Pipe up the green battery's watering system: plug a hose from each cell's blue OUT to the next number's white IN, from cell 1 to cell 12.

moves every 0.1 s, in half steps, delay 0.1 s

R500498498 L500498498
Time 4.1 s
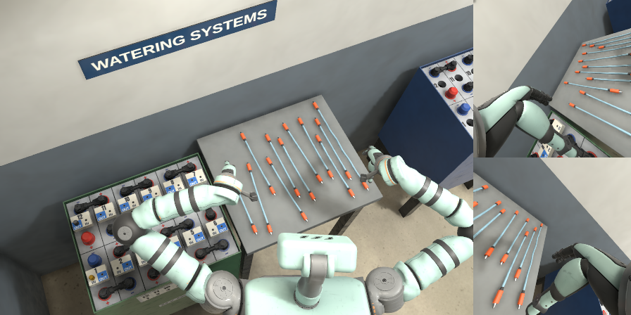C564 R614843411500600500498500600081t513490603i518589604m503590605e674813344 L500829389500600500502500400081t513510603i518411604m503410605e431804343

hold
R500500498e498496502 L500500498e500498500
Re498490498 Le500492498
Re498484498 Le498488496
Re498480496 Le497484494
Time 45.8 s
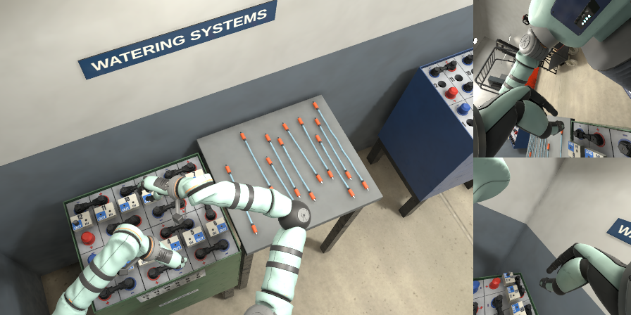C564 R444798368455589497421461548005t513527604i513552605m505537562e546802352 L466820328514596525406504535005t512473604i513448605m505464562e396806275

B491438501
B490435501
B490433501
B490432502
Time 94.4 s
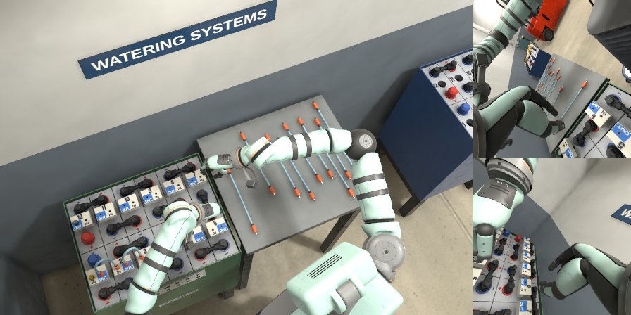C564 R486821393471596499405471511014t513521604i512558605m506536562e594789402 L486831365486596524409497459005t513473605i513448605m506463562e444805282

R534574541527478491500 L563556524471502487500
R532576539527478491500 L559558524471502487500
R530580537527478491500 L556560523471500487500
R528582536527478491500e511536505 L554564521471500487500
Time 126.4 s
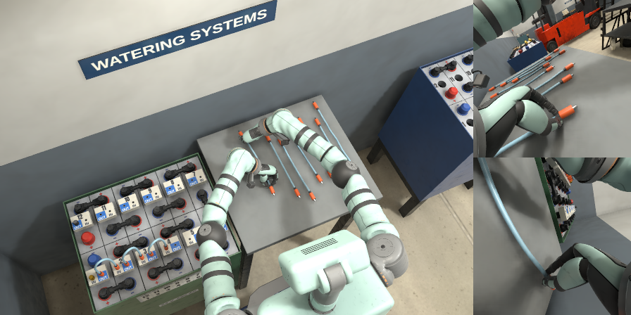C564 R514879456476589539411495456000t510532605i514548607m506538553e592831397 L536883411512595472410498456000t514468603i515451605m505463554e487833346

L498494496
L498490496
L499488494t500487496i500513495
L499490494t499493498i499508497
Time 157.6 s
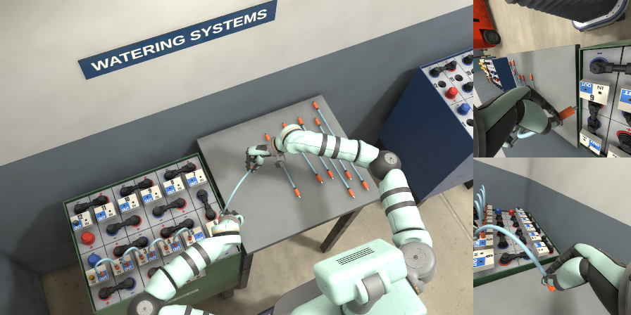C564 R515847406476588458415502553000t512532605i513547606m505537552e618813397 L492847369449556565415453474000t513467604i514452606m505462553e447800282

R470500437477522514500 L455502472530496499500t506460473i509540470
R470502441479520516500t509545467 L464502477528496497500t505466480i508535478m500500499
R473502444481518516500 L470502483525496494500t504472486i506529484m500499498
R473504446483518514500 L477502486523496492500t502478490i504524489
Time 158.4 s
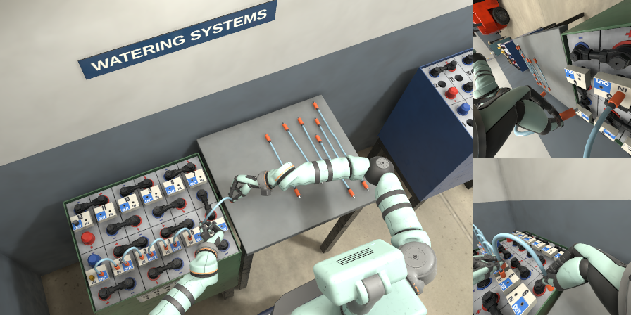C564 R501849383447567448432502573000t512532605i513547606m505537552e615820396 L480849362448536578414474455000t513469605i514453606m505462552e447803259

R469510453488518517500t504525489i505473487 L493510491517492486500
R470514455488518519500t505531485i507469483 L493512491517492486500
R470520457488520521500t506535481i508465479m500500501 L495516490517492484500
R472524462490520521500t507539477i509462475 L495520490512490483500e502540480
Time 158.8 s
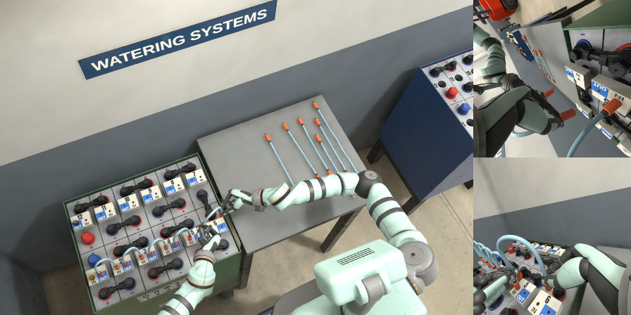C564 R494852373432554451442501582000t512531605i513546606m505538552e610835391 L478852360448531579415489448000t513469605i514453606m505462552e448809254

R479530470493514515500t507543473i510459470 L495526488509492487500e505538485
R486534477495508511500t508546468i511456465 L495532488505496491500
R493532487t508545470i511457467 L497532492
R499526492500502502500t506539476i509462474m500500499 L500526496
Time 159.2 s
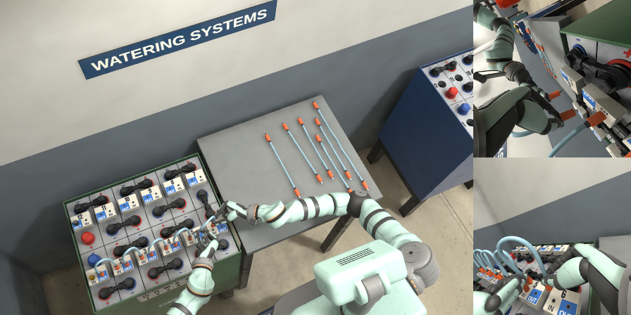C564 R489858367423544455450500586000t512531605i513546606m505538553e606852381 L476859358447532579417500444000t513469605i514453606m505462552e449817249

R502518498t505533483i507467481m500500498 L502516498
R502510498t503527488i505473487m500500499 L502508498
hold
Rm500500501
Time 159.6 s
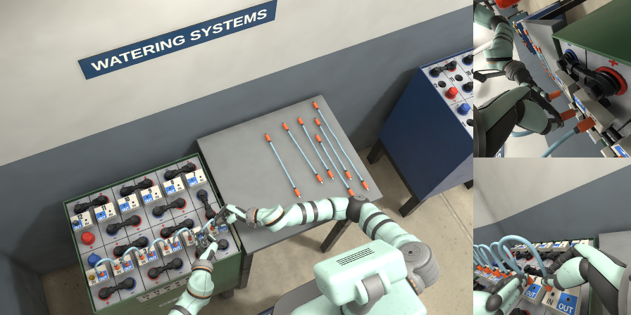C564 R488863367422544455450500587000t512531605i514546606m505538551e606855378 L476862358447532579417500444000t513469605i514453606m505462552e449822249

hold
hold
hold
hold
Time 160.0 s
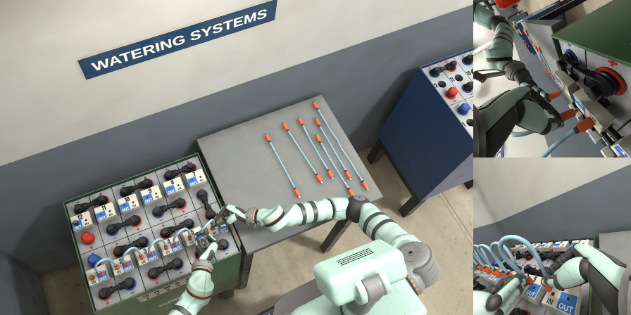C564 R488862367422544455450500587000t512531606i514546606m505538552e606856378 L476862358447532579417500444000t513469605i514453606m505462552e449822248

R504496500 L504496502
R506496501 L506496503
hold
hold
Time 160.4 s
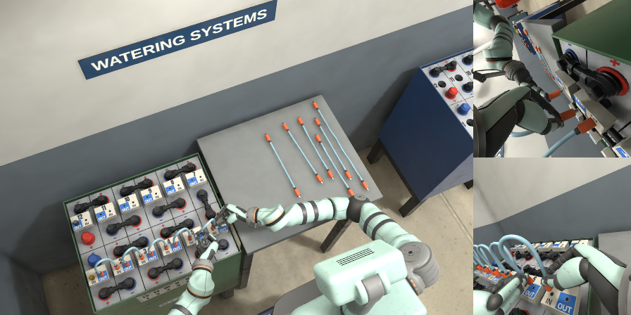C564 R489862367422544456450500587000t512531606i514546606m505538552e607855378 L476862358447532579417500444000t513470605i514453606m505462552e449822249

hold
R504498498 L508498497
R506500499 L512500495
R504502500 L510502495
R502504500 L506506497
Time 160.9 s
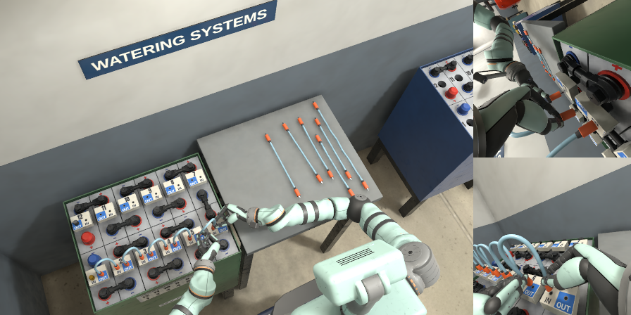C564 R489863367422544456450500587000t512531606i514546606m505538552e607856378 L477863358447532579417500444000t514470605i514454606m505462552e449823249

R502508500e500498500 L502508498
R502510498e500498500 L500508500
L502504500
R502502500t504530486i506471485 L502502500t503471486i505527485
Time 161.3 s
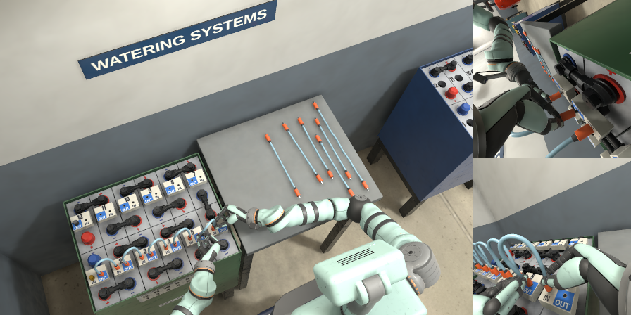C564 R489865367422544455450500587000t512531606i514546606m505538552e607856378 L477865357447532579417500444000t513470605i514454606m505462552e450825249

R498502500t505534483i507467481 L497500506t504467482i506530481
R496502498t506538479i508463477 L493500511t504463478i507534477
R494504499t506542474i509460472 L491502513t506460475i509537473
R494506499t508545470i511458467 L491504513t507457471i510539469
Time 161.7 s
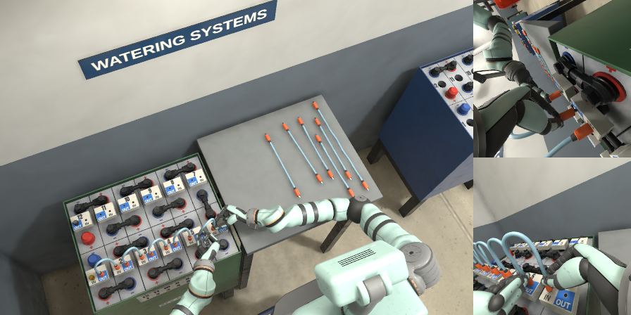C564 R489865367422544455450500587000t512531606i514546606m505538552e607856378 L476865359447531579417500444000t513469605i514453606m505462552e450825250

R496508498t509547465i512455462 L495506509t507456468i510541466
R498508500
Rt508547466 L498506502i511541466
hold
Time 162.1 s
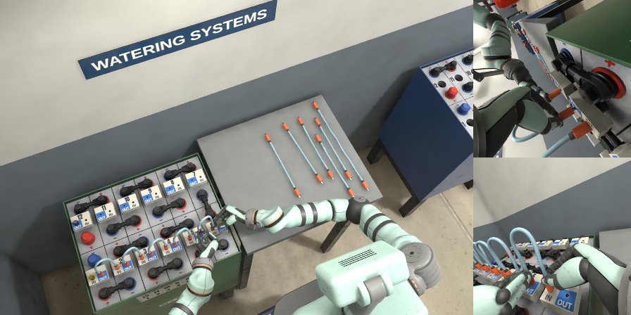C564 R488865367422544455450500587000t512532605i514547606m505538552e606856377 L476865360447531579417500444000t513468604i513453606m505462552e450826251

hold
L500504500i511542466
hold
R500506498i512453462
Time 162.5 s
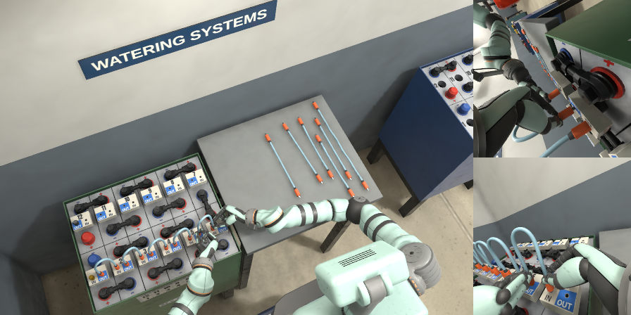C564 R488865367422544455450500587000t512533605i513548606m505538552e606856377 L475865360447531579417500444000t513468604i513452606m505462552e450826251

R500510498 L498508500
R500512498 L498512500
R500514496 L498514498
R500516496 L496514498
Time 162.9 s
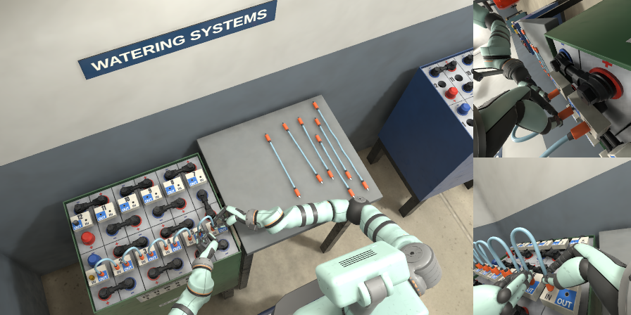C564 R488866367422543455450499587000t512533605i514548607m505538552e606856377 L475866360447531579417500444000t513468604i513452606m505462552e450827250

L496514500
hold
Ri511453462
hold
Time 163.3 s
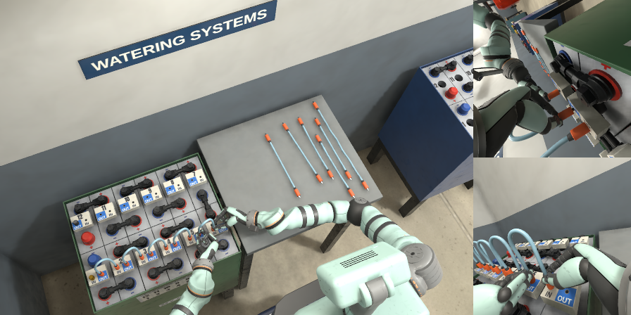C564 R489866366422543455450499587000t512533605i514548607m505538552e606857377 L476866359447530579417500444000t513468604i513452606m505462552e450827250

R494514503 L492514503
R492516503 L490514505
R492518503i511453462 L488516505
R492518503 L490516505
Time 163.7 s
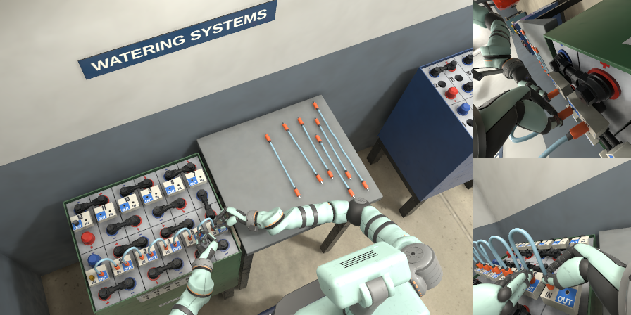C564 R488866366422543455450499587000t513533605i514548607m505538552e606857376 L475866360447530579417500444000t513468604i513452606m505462552e450827250

hold
hold
Ri511453462
L494512503
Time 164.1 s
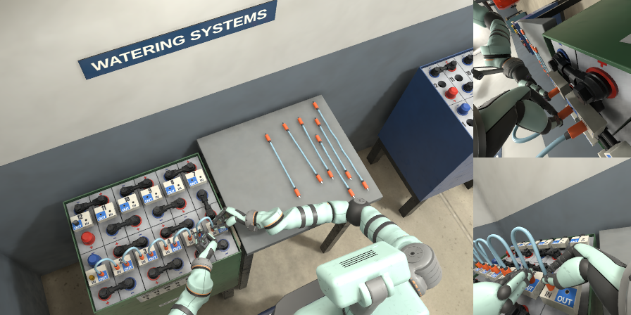C564 R488867366422543455450499587000t512533605i514548607m505538552e606857376 L475867360447531579417500444000t513468604i513452606m505462552e450827250

hold
R496508500 L496512500
R496506500 L498514498
R496506500
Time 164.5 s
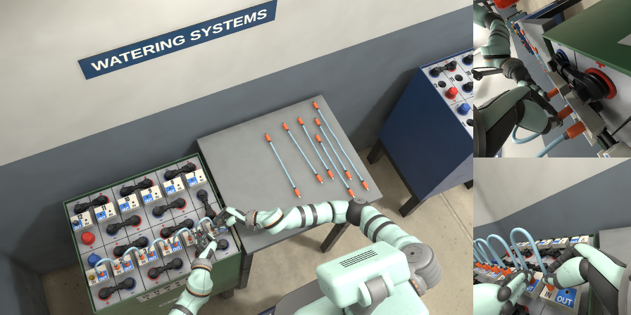C564 R488867366422544455450499587000t512533605i514548607m505538552e606857376 L475867360447531579417500444000t513468604i513452606m505462552e450828250

hold
Ri511453462 L496512502
hold
hold
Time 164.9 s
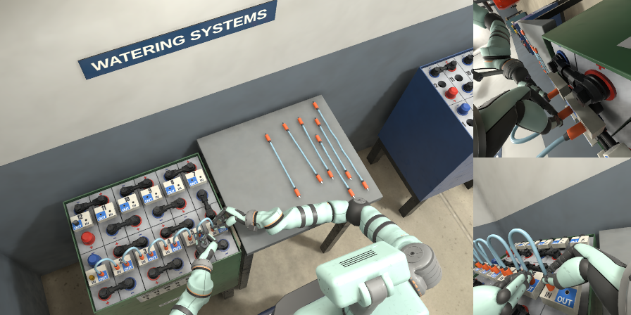C564 R488867366422544455450499587000t512533605i514548607m505538552e606857376 L475867359447531579417500444000t513468604i513452606m505462552e450828250

L496514502
R496506500 L496516500
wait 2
L494518503
Ri511453462 L494520505
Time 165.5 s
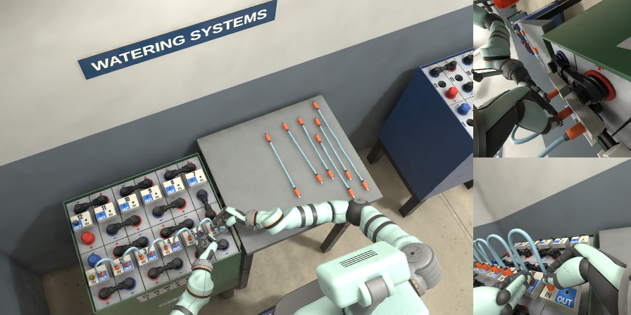C564 R488867366422544456450499587000t512533605i514548607m505538552e606857376 L475867359447530579417500444000t513468604i513452606m505462552e450828249

hold
R496506502
hold
hold
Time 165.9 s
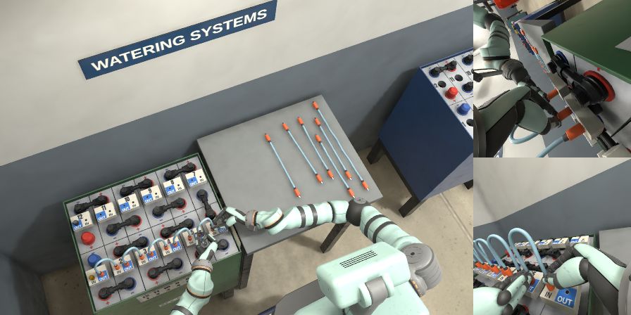C564 R488867366422544456450499587000t512533605i514548607m505538552e606857376 L475867359447530579417500444000t510467604i513452606m505462552e450829249

L494520505
hold
L493520507
Ri511453462
hold
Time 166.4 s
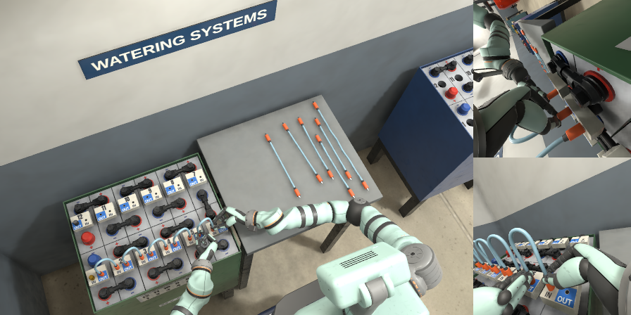C564 R488867366422544456450499587000t512533605i514548607m505538552e606857376 L475867359447530579417501444000t510467604i513452606m505462552e451829249

hold
L492522505
L492524505
R494506503 L492524505
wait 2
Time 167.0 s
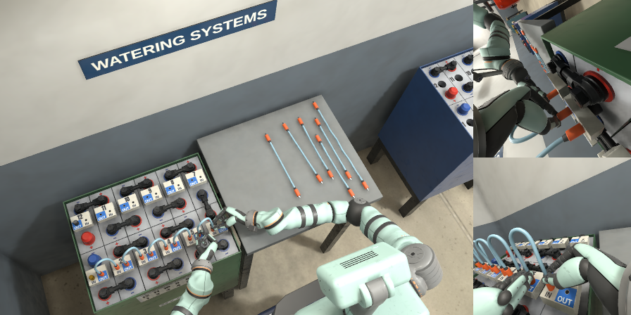C564 R488867366422544456450499587000t512533605i514548607m505538552e606857376 L475867359447530579417501444000t510466603i513452606m505462552e451830249

Ri512453462 L490526503
L488528501
hold
Ri512453462
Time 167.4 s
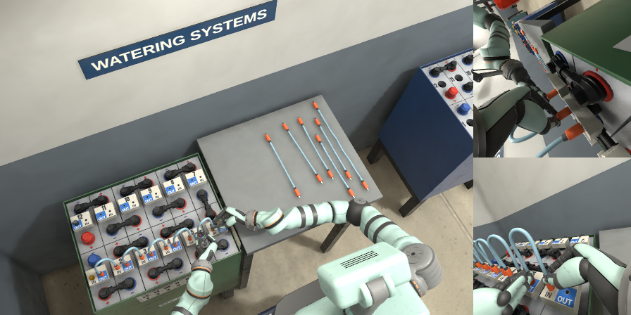C564 R488867366422544456450499587000t512533605i513548607m505538552e606857376 L475867359447529580417501444000t509465603i513450606m505462552e451830249

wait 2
R496508502 L490520503
R496510502i512453462 L492514501
R496510500 L494508501
R498512498 L494502501
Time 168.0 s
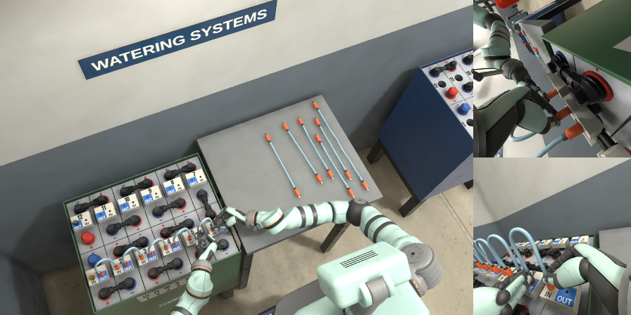C564 R488867366422544455450499587000t512533605i513548607m505538552e606857376 L475867359447530579417501444000t510465603i513450606m505462552e451829249

hold
hold
hold
R498514496 Lt509461471
R499516494
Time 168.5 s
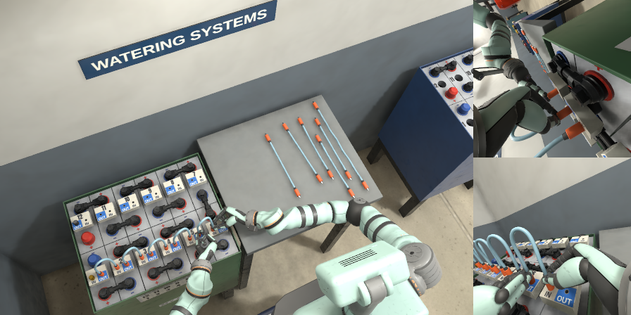C564 R488867366422543455450499587000t512533605i514548607m505538552e606858376 L475867359447531579417501444000t510464603i513450606m505462552e450828249

R499516494
R497516494
hold
hold
R497518492
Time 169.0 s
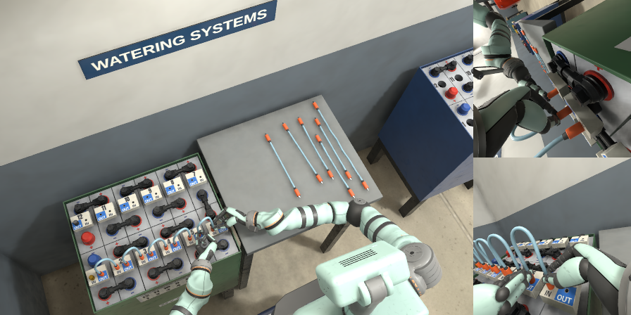C564 R488867366421543456450499587000t512534605i514549607m505538552e606858376 L475867359447531579417500444000t510464603i513450606m505462552e450828249

R497520490 L494504503
hold
hold
Rt507540469i512448461
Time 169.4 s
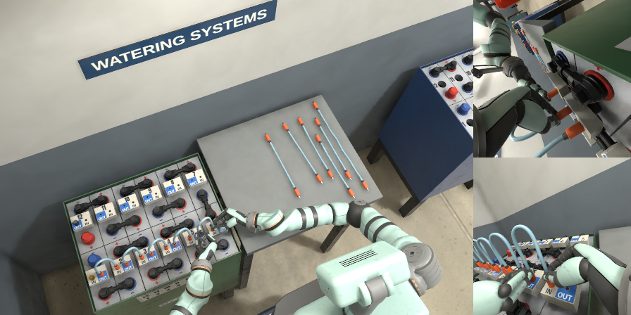C564 R488867365421543456450499587000t514538604i514552607m505538552e606859375 L475867359447531579417500444000t510464603i513450606m505462552e450828249

hold
hold
R495520494
R495520492
R495520492
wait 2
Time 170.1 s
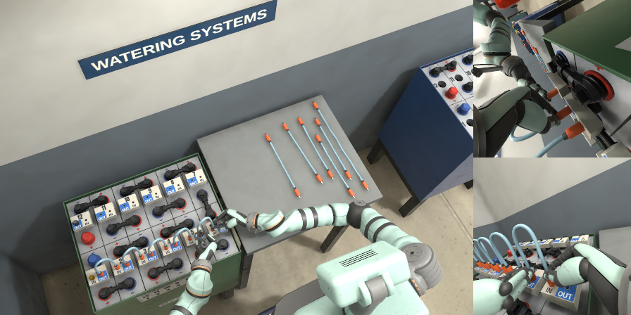C564 R489868365421543456451498587000t515540603i514554608m505538552e607859375 L475867359447531579417500444000t510464603i513450606m505462552e450828249

R495522492
R497524490
hold
Rt505536470i511445459
hold
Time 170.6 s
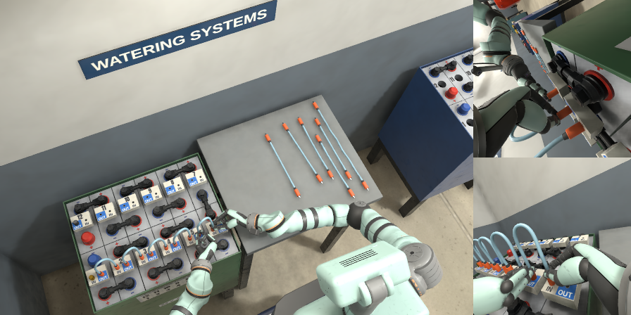C564 R489868364421543456451498587000t515542603i515556608m505538552e607860374 L475867359447531579417500444000t510464603i513450606m505462552e450828249

hold
R497524492
R499526490 L492504503
hold
hold
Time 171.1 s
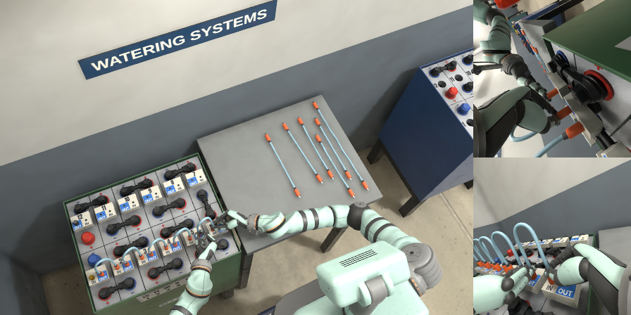C564 R489868364421543457451497587000t516544602i515558608m505538552e607861374 L475867359447531579417500444000t510464603i513450606m505462552e450828249

Rt505533473i510442459
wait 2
R499526494
R499528492
hold
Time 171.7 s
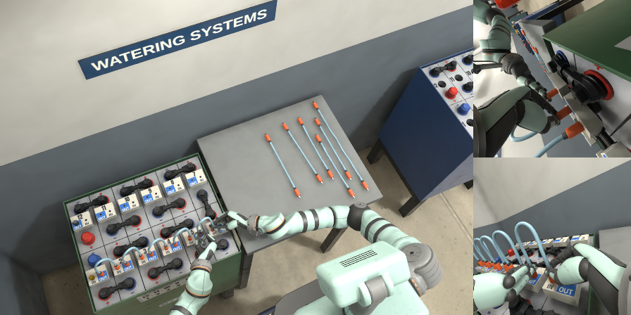C564 R489868363421543457451497587000t516546601i516560608m505538552e607861373 L474867359447531579417500444000t510464603i513450606m505462552e450828249

hold
hold
R499518494 L494502501
R501510494 L496500500
R503502494t504529475i509439459 L498498500
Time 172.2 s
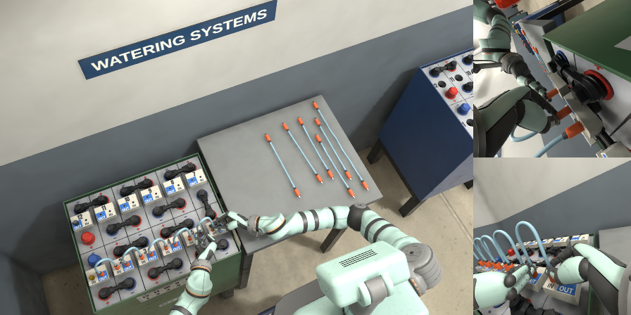C564 R489868363421543457451497587000t516547600i516561608m505538552e607861373 L474867359447532579417500444000t510463603i513450606m505462552e450828249

R505496493 L498496498
R507496493e501490510 L500496498
R507494493 L502496498
Rt506529475
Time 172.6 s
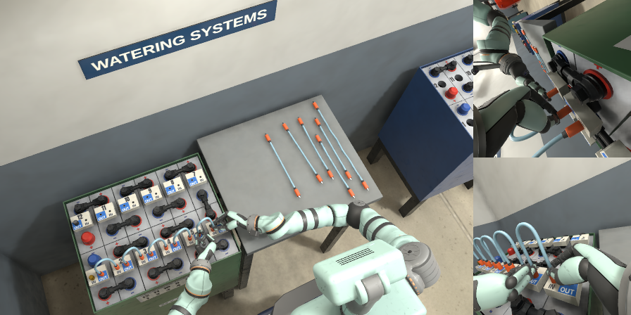C564 R489867363422544456451499587000t513547600i514561608m505538552e607860374 L474867359447532579417500444000t511462603i513449606m505462552e450827249

Ri512439459
hold
Lt508467476i511543469m500500501
R506498497t507528477i511441462 Lt507471480i510541472
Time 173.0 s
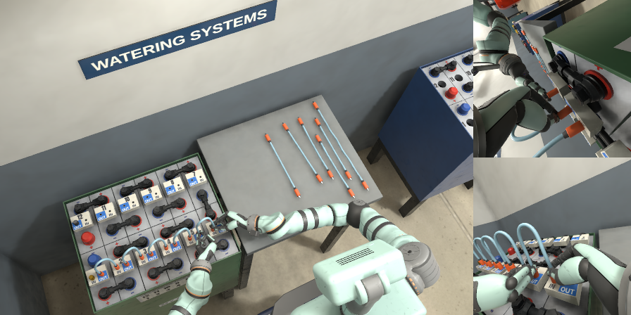C564 R489867363422544456451499587000t512547600i513561608m505538552e607860375 L474867359447532579417500444000t512460602i513449606m505462552e450827248

R499498508t505519486i508451476m500500502 L504496504t505479487i507534481m500500502
R494498519t502498499i503470491m500499506 L509496507t502497498i502515494m500501503
R495498515t501482504i500489497m500497507 Lt501511502i500500499m500501508
Rt501484503i500495498m500499505 Lt501511502i500497499m500501505
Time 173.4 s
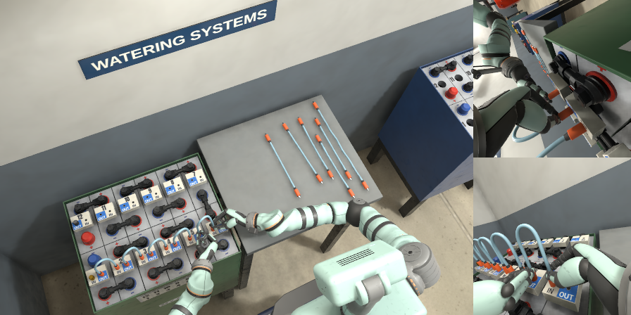C564 R488867365422544456450500587000t512536603i512553607m505537557e607858376 L476866359447532579417500444000t513465603i514454605m505463556e450827250

Rt502487502i501498498 Lt500511502i499493501
R504498500t501492501i501498498m500500502 Lt500509502m500500502
R510490503t500498500m500500502 L507494493t500504501i499498501
R517480506t500501500 L515486489t500499500m500500502
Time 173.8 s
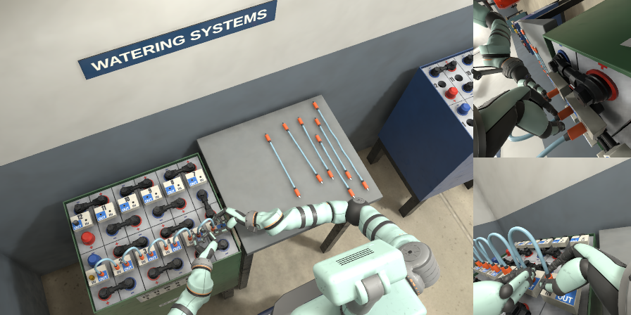C564 R488867366422544455450500587007t513525605i513552605m505536560e607858376 L475867360447532579417500444007t513476605i513448605m505464560e450827250

R529466509m500500502 L521480488i500501500m500500502
R540454514t500502500 L527476491t500497499
R550440515502498498500i499501501e538462537 L534476501500502500500
R556430517506498497500e542448544 L539478510496504498500
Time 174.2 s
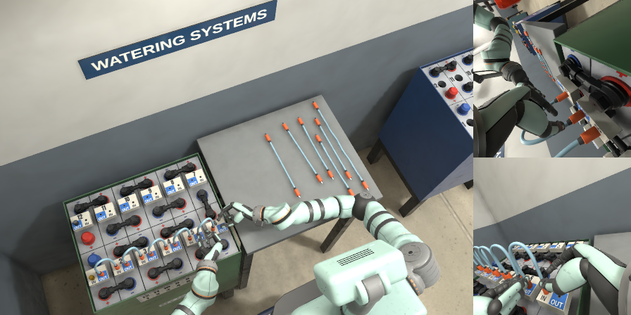C564 R495859369422545456450500587005t513527605i514551604m505536562e611855380 L480863358447532579417500444005t513474605i513448606m506464562e449825250

R553426525510496495500 L540482522494506499500
R547424534511492493500 L541484532492510499500
R546422538515492492500 L542488540490512497500
R546422538515492492500 L545490548490512497500
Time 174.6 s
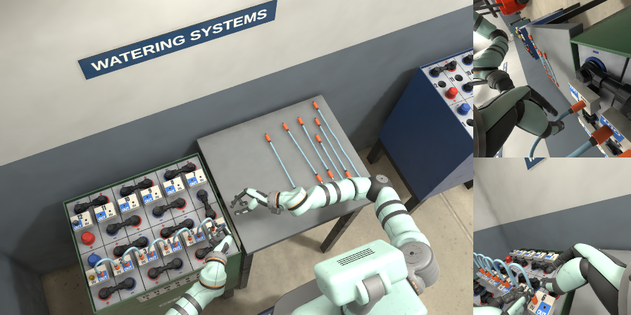C564 R506843375426551457447495585005t513527605i513552605m505536562e620841390 L489859364452537580414498449004t513473604i513448606m506464562e448824258

R546422538517490492500 L547492554488514497500
R546422540519490492500 L550494561488514497500
R546426544517490490500e544402514 L551494573488516497500t496485498e508486600
R547432550517490490500 L554498585487518495500t493472497e512478603
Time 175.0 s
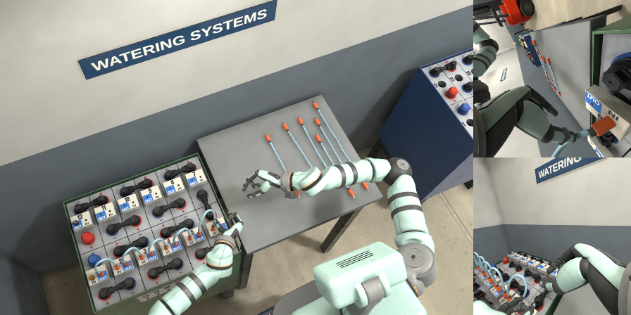C564 R515827383432562460441487579004t513527605i513552605m505536562e630821396 L498859374460545580410496457031t520499605i513448606m506464562e447824275

R545440552519490490500 L553500593487518495500t489460497e520476601
R540448544517490492500 L546500578488516497500t498490498e525472588
R533460525515492492500 L537494555490514497500t501501501e523472570
R525474512513494493500 L528494538492510497500t502506502
